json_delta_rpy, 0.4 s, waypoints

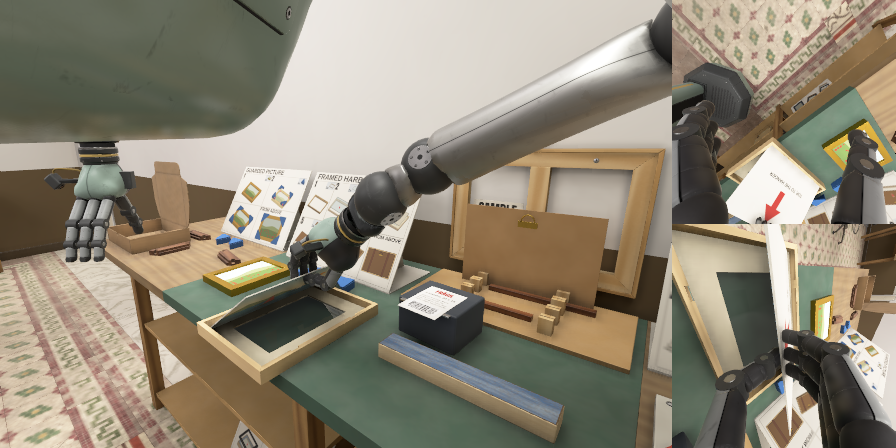R 518 19 127, 37 63 -68, 35 59 73, 0, tips 0 -8 144, 23 5 146, 0 6 146, -23 6 146. L 458 383 191, 1 2 -100, 97 26 1, 126, tips 0 84 140, 23 -82 142, 0 -83 142, -23 -82 142. Base. Camera -51 -179 368, 94 23 -24, 24 -97 -2

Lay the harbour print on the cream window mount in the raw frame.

{"right": {"position": {"x": -11.3, "y": -20.4, "z": -52.7}, "rotation": {"roll": -0.1, "pitch": 0.1, "yaw": 0.0}, "thumb": {"thumb_x": 0.0, "thumb_y": 25.8, "thumb_z": -15.9}, "index": {"index_x": 0.0, "index_y": -16.7, "index_z": -8.5}, "middle": {"middle_x": 0.0, "middle_y": -14.5, "middle_z": -7.9}, "ring": {"ring_x": 0.0, "ring_y": -17.6, "ring_z": -9.1}}, "left": {"position": {"x": 0.0, "y": 0.0, "z": -0.1}, "thumb": {"thumb_x": 0.0, "thumb_y": -0.8, "thumb_z": -0.1}, "index": {"index_x": 0.0, "index_y": 0.8, "index_z": 0.1}, "middle": {"middle_x": 0.0, "middle_y": 0.1, "middle_z": 0.1}, "ring": {"ring_x": 0.0, "ring_y": -0.1, "ring_z": -0.1}}}
